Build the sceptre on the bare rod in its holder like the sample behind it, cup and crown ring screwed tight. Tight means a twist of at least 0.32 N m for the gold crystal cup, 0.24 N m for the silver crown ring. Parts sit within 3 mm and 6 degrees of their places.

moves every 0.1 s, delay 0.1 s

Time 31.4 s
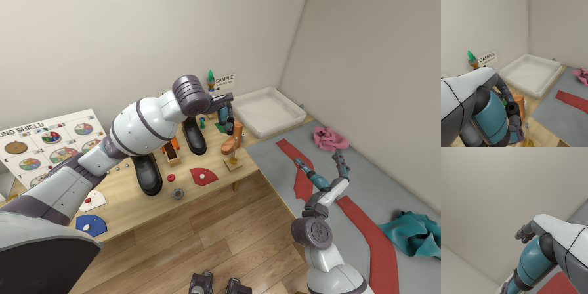C552 R591614329492498600599489508119t521486652i530630654m506630655e596639166 L512606368540591496489500401012t524465633i527422636m509444578e389607309

hold
hold
L510500498
L519501497500500501500
L521505497
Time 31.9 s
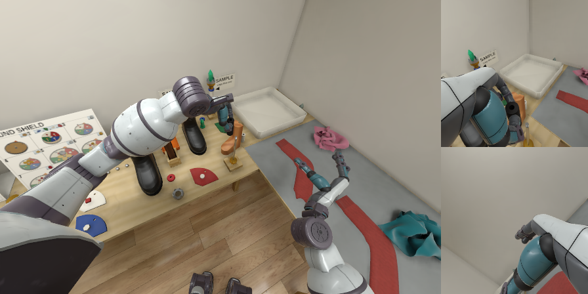C552 R591614329492498600599489508119t521486652i530630654m506630655e597639166 L513607368540591496490500401012t524465633i527422636m509444578e390608309

L515508499500500501500
L507507499
hold
L499500500
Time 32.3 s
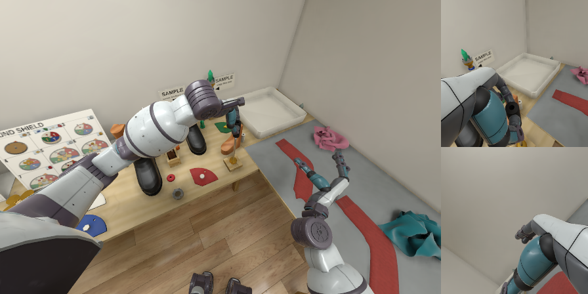C552 R591615329492498600599489508119t521486652i530630654m506630655e596639166 L519609367539592495490500401012t524465633i527422636m509444578e396611311

hold
hold
L500502500
L500504500
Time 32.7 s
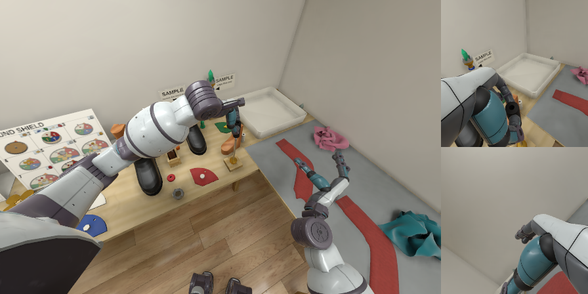C552 R591614329492498600599489508119t521486652i530630654m506630655e596639166 L519609367539592496490500401012t524465633i527422636m509444578e396611311

L500505500
L500505500
L500505500
L500506499
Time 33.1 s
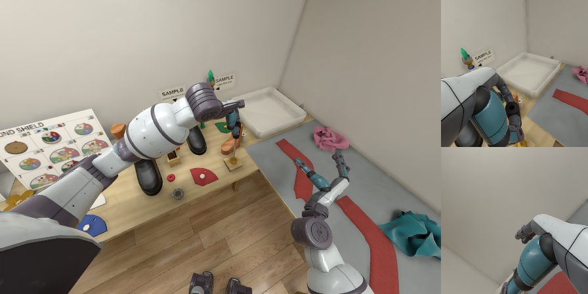C552 R591614329492498600599489508119t521486652i530630654m506630655e596639166 L519611367539592496490500401012t524465633i527422636m509444578e396611310

L500506499
L500506500
L500505500
L500504500
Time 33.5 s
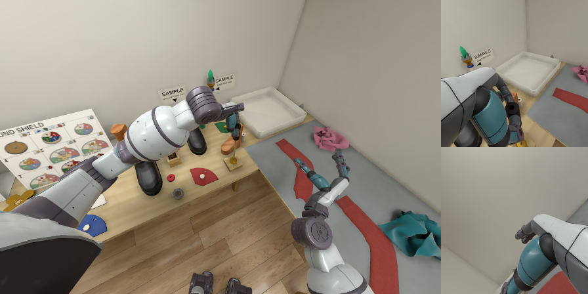C552 R591614329492498600599489508119t521486652i530630654m506630655e596639166 L519613367539592496490500401012t524465633i527422636m509444578e395612309

L500500500
hold
hold
hold
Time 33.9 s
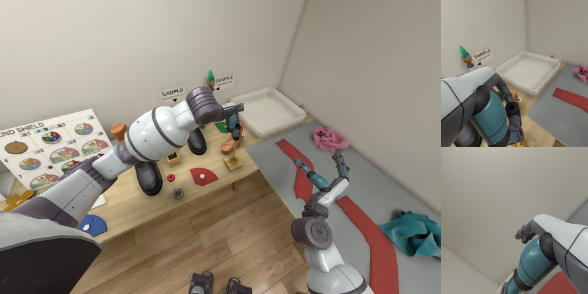C552 R591615329492498600599489508119t521486652i530630654m506630655e596639166 L519614367539592496490500401012t525465633i527422635m509444578e395612309

Lt501493498i501509495
hold
hold
hold
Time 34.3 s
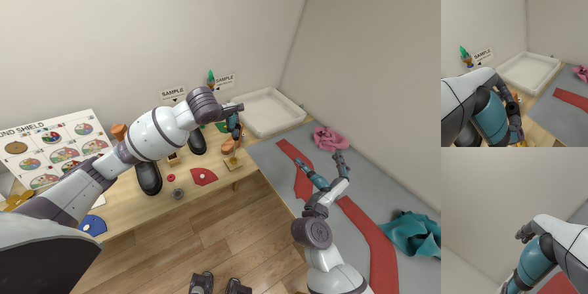C552 R591614329492498600599489508119t521486652i530630654m506630655e596639166 L519614367539592496490500401012t525465634i526422635m509444578e395612309

L500501501
hold
L499501500
hold
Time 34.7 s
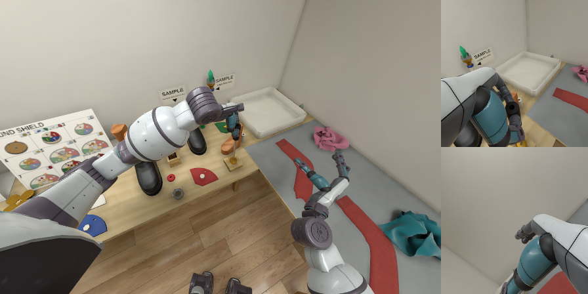C552 R591614329492498600599489508119t521486652i530630654m506630655e596639166 L519614367539592496490500401012t525465634i526422635m509444578e395612309

L499502499
L500502499
L502501499
L502500500
